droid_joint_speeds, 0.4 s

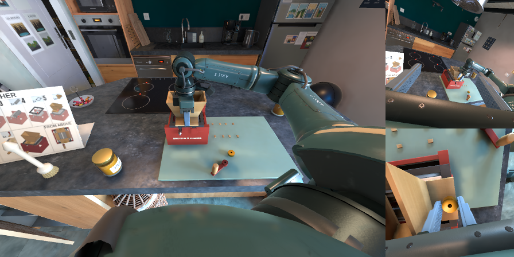R joints 86 46 -79 102 -91 98 167, 464 -202 156, 0 0 -100, -93 37 0, 31. L joints 20 62 47 105 -53 86 -8, 342 390 476, 58 -81 -7, -78 -58 22, 110. Torso joints 490. Base. Head -28 44. Camera 101 -38 492, 64 -34 -69, -47 -88 0

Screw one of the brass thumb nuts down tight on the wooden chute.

[0.05, 0.00, -0.06, 0.00, 0.03, -0.03, -1.51, 0.60, 0.00, 0.00, 0.00, 0.00, 0.00, 0.00, 0.00, 0.00, -0.001, 0.000, 0.000, 0.000, 0.00, 0.00]
